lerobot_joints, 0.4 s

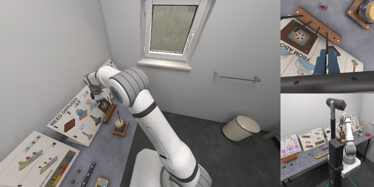R joints -61 41 78 1 60 109, 367 558 211, 0 2 -100, -75 -66 -1, 4. Torso joints 512. Base. Camera 3 170 766, 68 17 -71, 24 -97 0
{"j1.pos": -60.9, "j2.pos": 40.8, "j3.pos": 78.1, "j4.pos": 0.9, "j5.pos": 60.0, "j6.pos": 109.4, "grip.pos": 3, "t1.pos": 512.2, "forward.pos": 0.0, "left.pos": 0.0, "turn_left.pos": 0.0}

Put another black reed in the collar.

{"j1.pos": -60.8, "j2.pos": 33.6, "j3.pos": 79.3, "j4.pos": 0.9, "j5.pos": 65.9, "j6.pos": 109.4, "grip.pos": 0, "t1.pos": 512.3, "forward.pos": 0.0, "left.pos": 0.0, "turn_left.pos": 0.0}
